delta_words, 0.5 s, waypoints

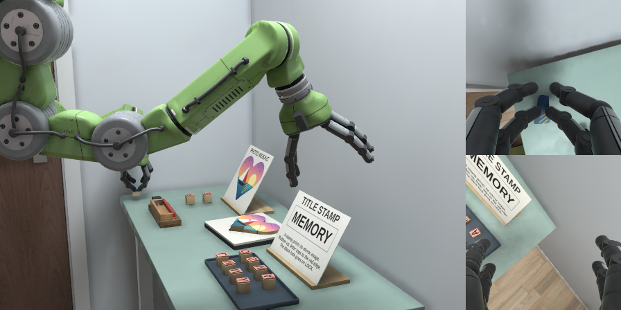R 176 247 1076, 44 88 19, 87 -37 -31, 126, tips 18 -74 147, 18 74 147, -18 74 147, -18 -74 147. L -320 484 1872, -1 91 42, 100 0 2, 13, tips 18 15 147, 18 -14 146, -18 -10 148, -18 10 148. Base. Camera 1337, 0 21 98, 100 2 0

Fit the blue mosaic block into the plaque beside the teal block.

R near 1 tipaway 0 L right 79 up 65 near 57 ccw 10 open 1t500499500i500499500m500519491r500481491 B500500500
